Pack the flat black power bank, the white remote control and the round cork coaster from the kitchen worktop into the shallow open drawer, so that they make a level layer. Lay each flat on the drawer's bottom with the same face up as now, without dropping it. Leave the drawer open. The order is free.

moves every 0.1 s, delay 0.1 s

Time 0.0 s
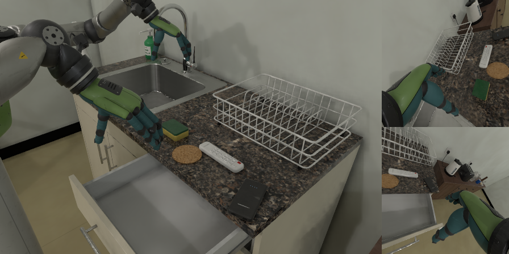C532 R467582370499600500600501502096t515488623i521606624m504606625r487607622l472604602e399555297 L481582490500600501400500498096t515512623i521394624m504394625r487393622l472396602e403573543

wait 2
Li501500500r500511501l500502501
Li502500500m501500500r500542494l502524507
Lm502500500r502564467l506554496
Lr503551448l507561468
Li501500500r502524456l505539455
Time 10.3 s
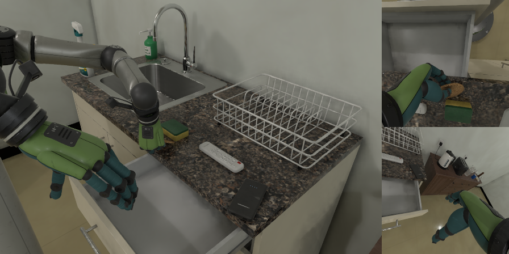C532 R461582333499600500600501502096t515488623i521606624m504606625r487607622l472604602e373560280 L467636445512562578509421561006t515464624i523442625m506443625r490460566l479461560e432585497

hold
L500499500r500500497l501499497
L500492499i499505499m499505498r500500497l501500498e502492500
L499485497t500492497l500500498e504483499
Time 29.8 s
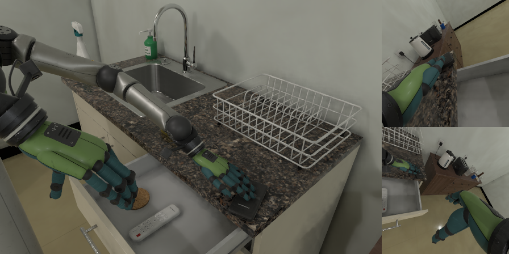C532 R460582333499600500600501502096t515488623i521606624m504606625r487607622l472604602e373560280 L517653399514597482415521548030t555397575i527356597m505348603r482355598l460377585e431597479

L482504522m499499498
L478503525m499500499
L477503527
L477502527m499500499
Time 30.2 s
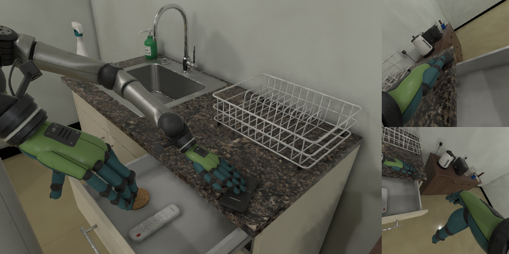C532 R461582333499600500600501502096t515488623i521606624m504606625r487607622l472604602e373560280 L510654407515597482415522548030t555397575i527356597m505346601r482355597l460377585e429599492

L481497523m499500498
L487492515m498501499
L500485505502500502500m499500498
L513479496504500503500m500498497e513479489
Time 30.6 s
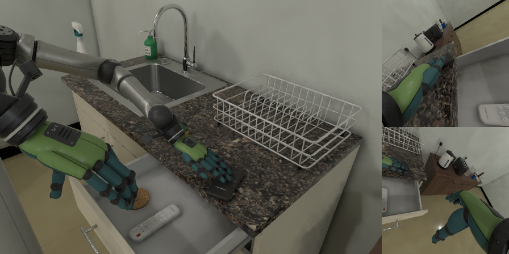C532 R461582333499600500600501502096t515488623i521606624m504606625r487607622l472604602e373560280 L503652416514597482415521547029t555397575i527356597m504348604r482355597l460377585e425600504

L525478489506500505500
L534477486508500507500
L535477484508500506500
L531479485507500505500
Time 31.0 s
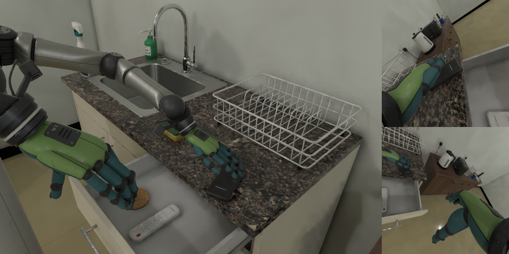C532 R461582333499600500600501502096t515488623i521606624m504606625r487607622l472604602e373560280 L512643413507599490413511549029t555397575i527356597m504349605r482355597l460377585e432590493

L523485490506500504500
L517490493504500502500
L509495497502500501500
hold
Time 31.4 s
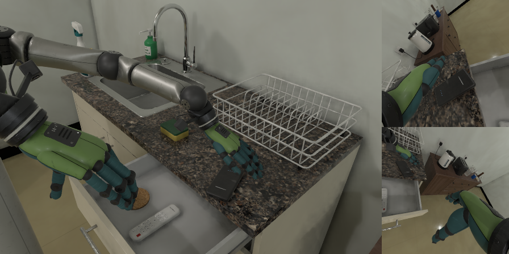C532 R461582333499600500600501502096t515488623i521606624m504606625r487607622l472604602e373560280 L523636408501600499413501550029t555397575i527356597m504349605r482355597l460377585e435583474

hold
L500500500
Lm500499498
Lt511507504i499505505m501500499r500501502
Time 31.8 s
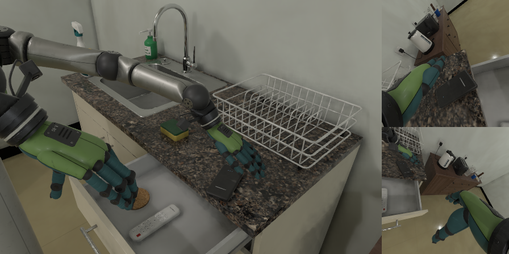C532 R461582333499600500600501502096t515488623i521606624m504606625r487607622l472604602e373560280 L523636408500600499413501550029t555397575i527356597m504349605r482355597l460377585e436582472

Lt523532520i499511512m501510508r501521516l501507507
Lt514562538i498526521m502523515r504573519l506539519
Lt480585545i498528520m502536516r507599484l515574503
Lt442586530m501534509r507578454l517573470
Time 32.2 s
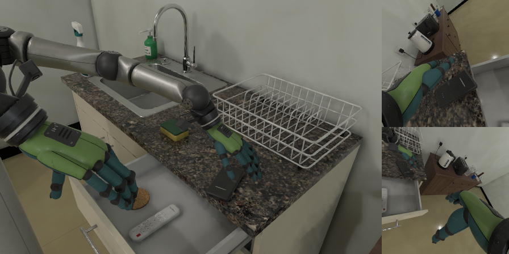C532 R461582333499600500600501502096t515488623i521606624m504606625r487607622l472604602e373560280 L523636408501600499413501550046t576424593i526368609m505360616r484383617l462389595e436582472

Lt449554514i499512506r504533454l506543459
Lt466529499l506511473
Lt487512497r500501493l504500490
L501501500t493501499i500503501m500503500r500500495l502500496
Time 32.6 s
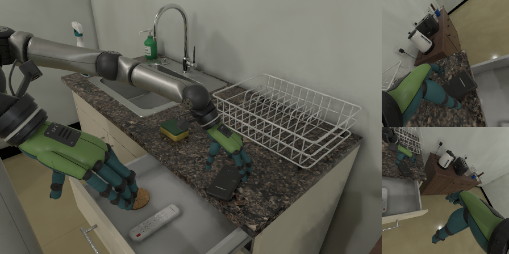C532 R461582333499600500600501502096t515488623i521606624m504606625r487607622l472604602e373560280 L523636408501600499413501550096t522506625i524393624m506394625r490460571l477461564e435582472

L502507499500498500500i500506501m500506500r500499496
L503513497500496500500t499495501i500506501m500506500r500499498
L503516498t500494501i500504501m500502501l500500499
L502516499t500499500i500501500m500502500
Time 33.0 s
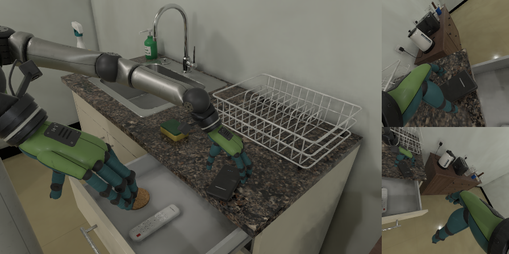C532 R461582333499600500600501502096t515488623i521606624m504606625r487607622l472604602e373560280 L524639407501600499412501547092t515507624i524400625m506399625r490460566l479461560e435583470

L500515500500499500500m500501500
L500513500
L500508500
L500503500
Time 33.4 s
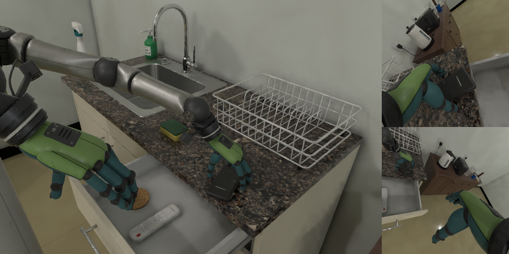C532 R461582333499600500600501502096t515488623i521606624m504606625r487607622l472604602e373560280 L525645407500600499411501546090t515505624i524401625m506400625r490460566l478461560e434586467

hold
hold
L500500500500501500500t500495501i500502501m500503501
L501499499t500486502i500507502m500507501r500500498l501499498
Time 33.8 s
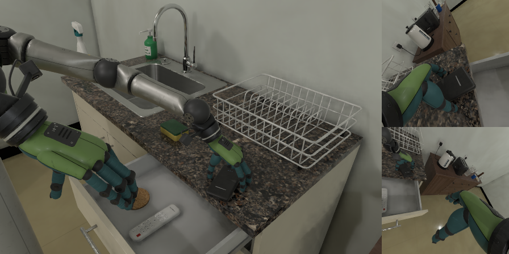C532 R461582333499600500600501502096t515488623i521606624m504606625r487607622l472604602e373560280 L525646407501600499411501546090t515505624i524401625m506401625r490460566l478461560e434587467

Lt501477502i500511502m500512500r500500497
L500499499t501474500i499513501m500513499l501500497
L500499500t501479499m500509499r500500497l500500497
L500498500t501482497i499509499m500509499r500500497
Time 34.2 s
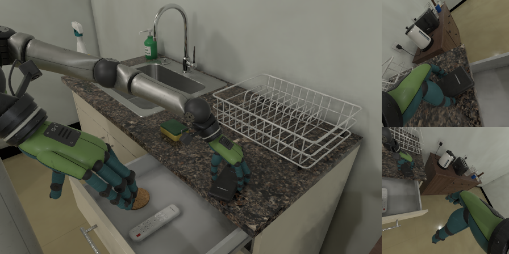C532 R461582333499600500600501502096t515488623i521606624m504606625r487607622l472604602e373560280 L525645407500600499411501547064t515489626i523411627m506410625r490460563l479461557e434586467

L500494500i500510499m500510499r500500497l501500498
L501489500t500482497i500512499m500511499r500500497l501499498
L501484500t500479496i500514499m500514498l500499498
L500480500t500477496r500499497l500500498
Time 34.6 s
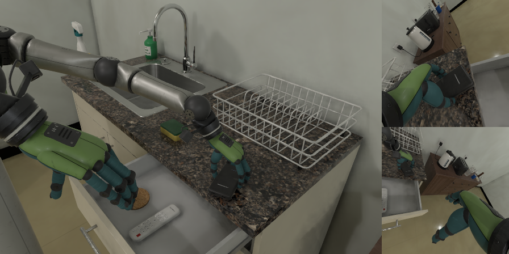C532 R461582333499600500600501502096t515488623i521606624m504606625r487607622l472604602e373560280 L525642407501600499412501547063t515490625i524412626m506412625r490460560l479460554e435586468

L500481500t501476496m500513498l500500498
L500486500e502490503
L500493499t502475496r499499499l500499499
hold
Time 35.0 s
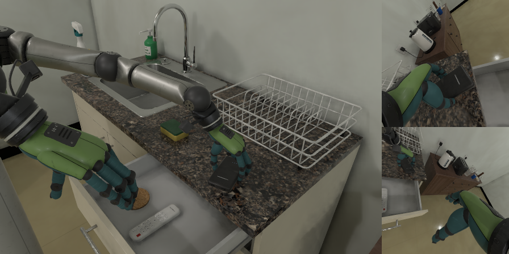C532 R461582333499600500600501502096t515488623i521606624m504606625r487607622l472604602e373560280 L525636407501600499412501547062t515490625i524413626m507413625r490459557l479460552e435582469

hold
L492499494500503500500r500499499l500499499
L483499487500505500500
L474499480500507500500
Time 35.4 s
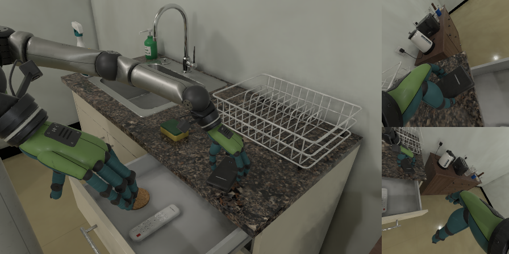C532 R461582333499600500600501502096t515488623i521606624m504606625r487607622l472604602e373560280 L523635405501600499413501549062t515490625i524413626m507413625r490458556l478458551e436582470

L468498475500510500500
L463498471500511500500
L460499469500512500500
L459501468500512500500e500501501
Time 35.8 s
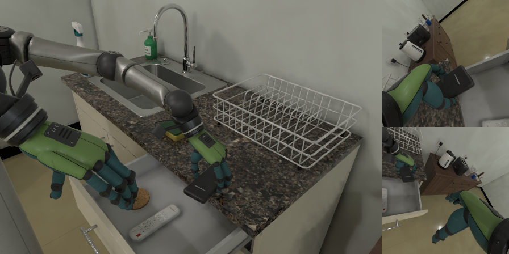C532 R461582333499600500600501502096t515488623i521606624m504606625r487607622l472604602e373560280 L508635394501600499421501561062t515490625i524413626m507413625r490458556l478458551e435583475

L460506469500511501500e500502498
L467518474500510501500
L475533480500508500500
L485544488500505500500
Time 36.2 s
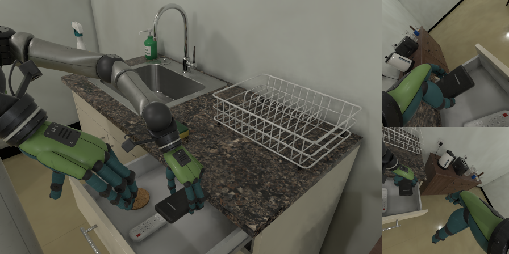C532 R461582333499600500600501502096t515488623i521606624m504606625r487607622l472604602e373560280 L492641381501600500432501573062t515490625i524413626m507413625r490458556l478458551e435586474

L494549495
L499551499e492523490
L500550500e491522489
L500544501e491520489
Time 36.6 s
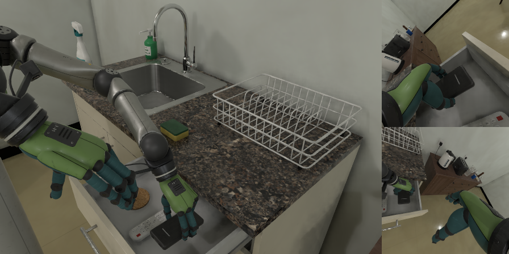C532 R461582333499600500600501502096t515488623i521606624m504606625r487607622l472604602e373560280 L490663379500600500434500575062t516490625i524413626m507413625r490458556l478458551e432596470

L500538500e491517488
L500528500
L500519500
L501513501
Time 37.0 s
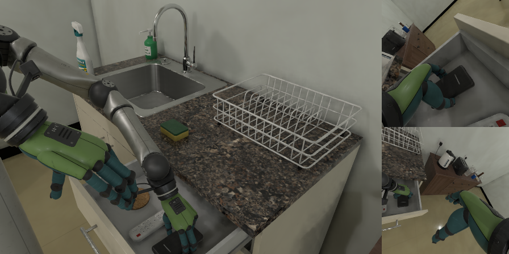C532 R461582333499600500600501502096t515488623i521606624m504606625r487607622l472604602e373560280 L489678379500600500434500575062t516490625i524413626m507413625r490458556l478458551e428604465

L500511500t502481498i499509500m499509499r500499500
L499506499t500494500i500503500m500503500
Lt500501500i500499500m500499500r500501500
Li500499500m500499500r500501500
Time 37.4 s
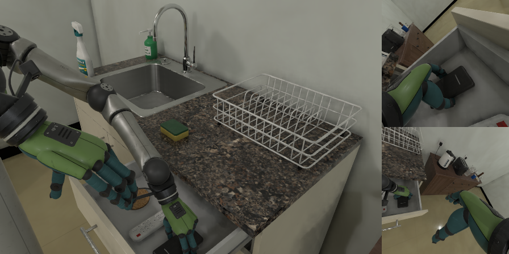C532 R461582333499600500600501502096t515488623i521606624m504606625r487607622l472604602e373560280 L490681379500600500434501575064t515491624i524412626m506412625r490457556l478458551e426606463

Lt501501500i500498500m500498500
Lt501502500i500498500m500498500
Lt501504500i500496500m500496500
Lt501505500
L500499501t500511500i500495500m500496500r500500503l500502504
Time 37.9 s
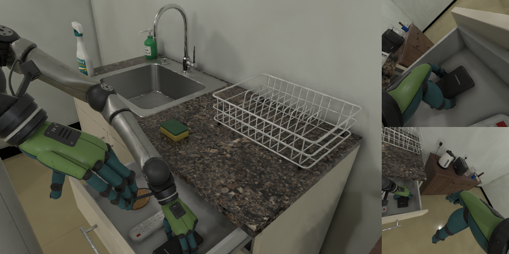C532 R461582333499600500600501502096t515488623i521606624m504606625r487607622l472604602e373560280 L490681379500600500434501575070t515493624i524408626m506408625r490458556l478458551e426606463

L500497501i500498499m500499500r500501503l500501503
L501495500t499509499i500496499m500497500r500501507l501502506
L501495499t500503500i500496500m500496501l501501503
L500493500t500502500m500495500
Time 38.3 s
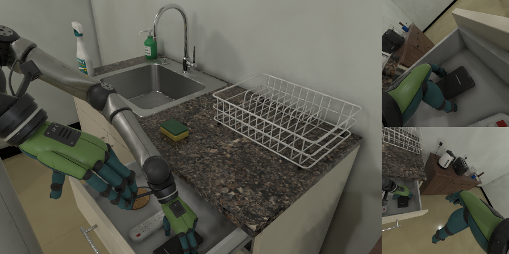C532 R461582333499600500600501502096t515488623i521606624m504606625r487607622l472604602e373560280 L490680379501600500434501575085t515504624i524404625m506405625r490459561l478460555e427606463

L500491500m500497500r500500502l500500502
L500486500t500502500i500498500m500497500r500500502
L500480500t500503500i500497500m500497500r500500502
L500471500l500500502
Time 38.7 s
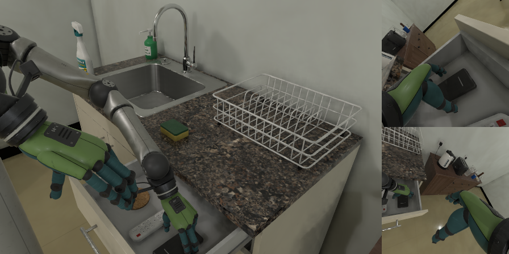C532 R461582333499600500600501502096t515488623i521606624m504606625r487607622l472604602e373560280 L490675379501600499434501575092t515507624i524400626m506400625r490459565l478461558e428604465

L500465500e509481511
L500457500
L499452501
L495451505
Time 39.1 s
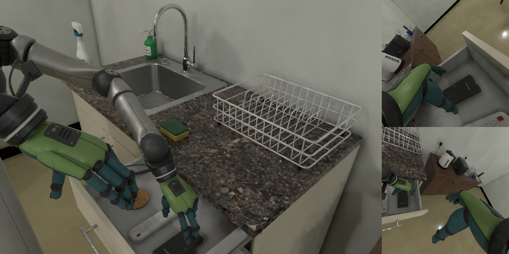C532 R461582333499600500600501502096t515488623i521606624m504606625r487607622l472604602e373560280 L490658379501600499434501575095t515508624i524398626m507398625r490459566l478461560e431597470

L491452510
L485456517e505477529
L481461522
L479468524
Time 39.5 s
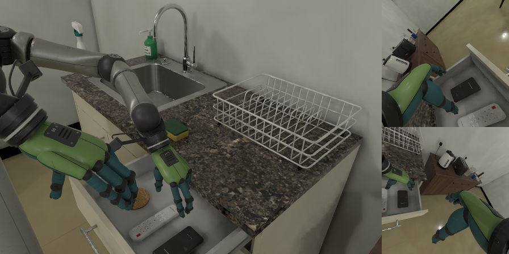C532 R461582333499600500600501502096t515488623i521606624m504606625r487607622l472604602e373560280 L485638385501600499434501575095t515508624i524398626m507398625r490459566l478461560e434587480

L480474522
L485480517
L490487511
L495494505
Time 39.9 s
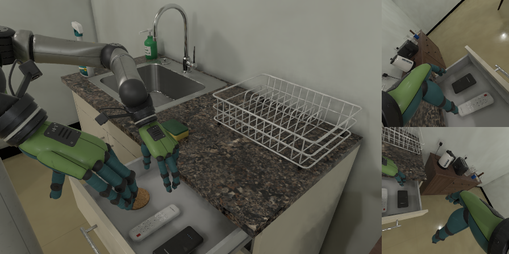C532 R461582333499600500600501502096t515488623i521606624m504606625r487607622l472604602e373560280 L477627393501600499434501575095t515508624i524398626m507398625r490459566l478461560e434582492

hold
hold
L500500500
hold
